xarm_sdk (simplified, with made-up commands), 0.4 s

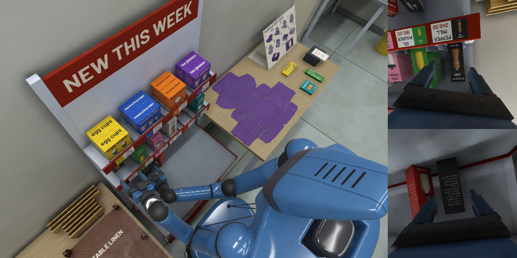R 619 151 791, 89 -16 -44, 18 98 1, 79. L 576 272 1050, 94 -11 -31, 20 94 28, 79. Base. Camera 191 387 2160, 28 -40 -87, -74 -67 7
right.set_servo_cartesian([618.7, 150.6, 790.6, 179.3, 64.1, 169.3])
right.set_gripper_position(711)
left.set_servo_cartesian([576.0, 272.1, 1050.0, 138.2, 65.5, 128.8])
left.set_gripper_position(712)
base.move(0.0, 0.0, 0.0)

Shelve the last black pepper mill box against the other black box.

right.set_servo_cartesian([668.8, 142.4, 766.3, 179.3, 64.0, 169.4])
left.set_servo_cartesian([576.4, 272.2, 1049.8, 138.3, 65.5, 128.9])
base.move(0.1, -0.1, 0.0)
